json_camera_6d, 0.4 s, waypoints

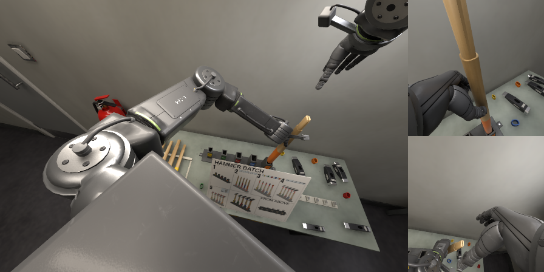R 317 -156 359, 0 57 82, 63 -64 44, 81, tips 13 -10 103, 18 89 104, 3 90 105, -11 90 102, -24 88 86. L 378 25 627, 45 65 61, -33 76 -56, 19, tips 12 -18 104, 12 -61 105, 5 -37 53, -9 -36 47, -18 -35 43. Base. Head 39 55. Camera 834, 0 -57 -82
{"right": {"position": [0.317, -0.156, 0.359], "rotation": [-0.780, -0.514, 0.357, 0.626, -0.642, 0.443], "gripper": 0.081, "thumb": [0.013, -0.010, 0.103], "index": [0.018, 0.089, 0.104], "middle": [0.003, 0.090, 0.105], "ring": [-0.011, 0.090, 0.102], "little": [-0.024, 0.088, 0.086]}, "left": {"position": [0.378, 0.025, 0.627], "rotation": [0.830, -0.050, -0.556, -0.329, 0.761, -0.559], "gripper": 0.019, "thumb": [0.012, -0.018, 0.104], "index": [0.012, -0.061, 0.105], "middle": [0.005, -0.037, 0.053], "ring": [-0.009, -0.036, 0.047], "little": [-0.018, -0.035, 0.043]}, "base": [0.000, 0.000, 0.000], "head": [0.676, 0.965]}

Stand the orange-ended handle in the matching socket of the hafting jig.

{"right": {"position": [0.317, -0.156, 0.358], "rotation": [-0.780, -0.513, 0.358, 0.626, -0.642, 0.443], "gripper": 0.081, "thumb": [0.013, -0.010, 0.103], "index": [0.018, 0.089, 0.104], "middle": [0.003, 0.090, 0.105], "ring": [-0.011, 0.090, 0.102], "little": [-0.024, 0.088, 0.086]}, "left": {"position": [0.382, 0.031, 0.632], "rotation": [0.829, -0.050, -0.556, -0.329, 0.761, -0.559], "gripper": 0.004, "thumb": [0.013, -0.032, 0.101], "index": [0.015, -0.046, 0.102], "middle": [0.005, -0.038, 0.053], "ring": [-0.009, -0.036, 0.047], "little": [-0.018, -0.035, 0.043]}, "base": [0.000, 0.000, 0.000], "head": [0.676, 0.965]}
